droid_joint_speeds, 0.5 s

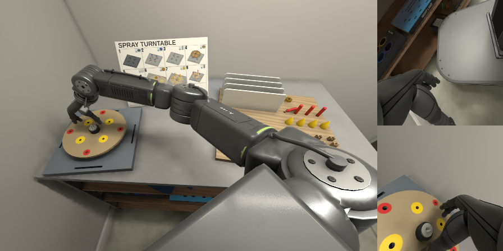R joints 73 3 -68 57 69 -60 -7, 626 91 941, 0 0 -100, 58 82 0, 74, tips 14 -6 104, 18 87 105, 5 74 105, -9 34 55, -18 33 50. L joints 13 35 -105 61 -12 -19 64, 110 258 432, -30 35 -89, -57 68 46, 81, tips 13 10 103, 18 -89 104, 3 -90 105, -11 -90 102, -24 -88 86. Torso joints 713. Base. Head -32 52. Camera 117 -39 1376, 52 -33 -79, -53 -85 0

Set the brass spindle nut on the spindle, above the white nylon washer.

[0.02, 0.17, -0.05, 0.26, -0.02, -0.04, 0.21, 0.11, -0.002, 0.015, 0.001, 0.003, -0.021, 0.002, 0.000, -0.011, 0.000, 0.000, 0.000, 0.000, 0.000, 0.000, 0.000, 0.00, 0.00, 0.00, 0.00, 0.00, 0.00, 0.00, 0.00, 0.000, 0.000, 0.000, 0.000, 0.000, 0.000, 0.000, 0.000, 0.000, 0.000, 0.000, 0.000, 0.000, 0.000, 0.000, 0.000, 0.000, 0.000, 0.000, 0.00, 0.00]
